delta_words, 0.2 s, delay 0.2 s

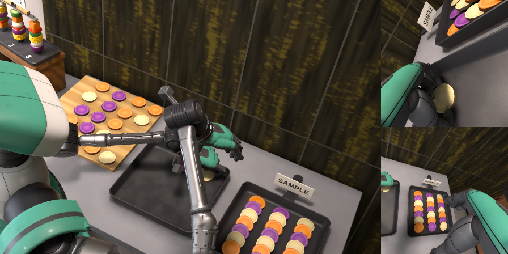R 138 882 830, 0 100 0, 85 0 53, 96, tips 15 -12 123, 21 106 124, 4 106 125, -13 107 122, -28 104 102. L 188 1271 1114, 12 98 14, -99 12 4, 30, tips 15 -16 109, 16 -78 110, 6 -45 63, -10 -42 56, -22 -41 51. Base. Camera 1278, 7 68 73, 99 -10 0

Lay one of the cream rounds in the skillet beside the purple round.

R right 0 L left 1 away 1 tipaway 0 open 1t500501502i500499502m500500500r500500500l501500500 B500500500
